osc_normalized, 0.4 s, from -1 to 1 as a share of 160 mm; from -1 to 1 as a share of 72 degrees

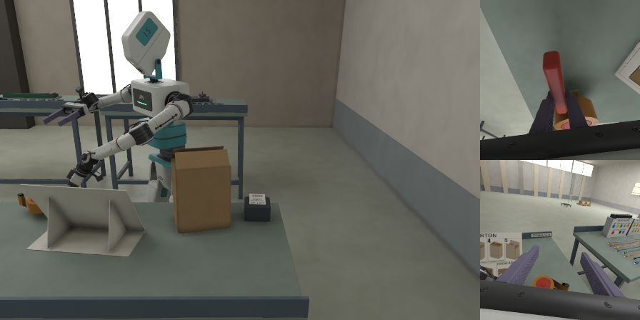R 565 -95 1146, 88 40 -26, 41 -91 -1, 88. L 611 45 796, 48 -31 -82, 53 85 -2, 22. Base. Camera 1039 1795 1592, -62 -71 -34, -75 66 1

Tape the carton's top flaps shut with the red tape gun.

[-0.152, 0.666, -0.024, 0.000, 0.001, 0.060, -0.38, 0.358, 0.221, 0.259, -0.322, 0.042, 0.261, 1.00, 0.000, 0.000, 0.000]
